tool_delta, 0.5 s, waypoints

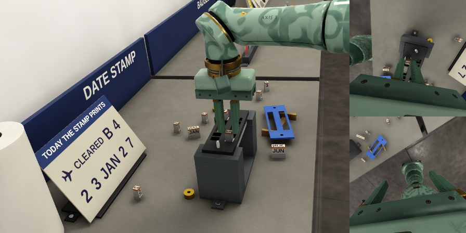R 438 172 955, 0 100 0, 60 0 80, 110. L 59 377 637, 0 100 0, -93 0 36, 18. Base. Camera 535, -7 47 88, 99 14 0

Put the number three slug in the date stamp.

R500500500 L500500472500500500500
